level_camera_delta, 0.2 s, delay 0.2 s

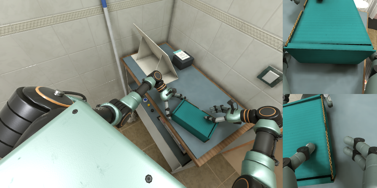R 380 627 320, -54 72 44, 73 14 67, 55, tips 0 -38 145, 12 34 146, -12 34 146. L 219 664 371, 62 54 -56, -67 0 -74, 126, tips 0 84 140, 12 -83 141, -12 -83 141. Base. Head 38 54. Camera 711, 0 81 59, 100 0 0

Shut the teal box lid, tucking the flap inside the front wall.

R500480495501500498495t500504500i500500500m500500500 L484486516500499500500t500500500i500499500m500500501 B500500500
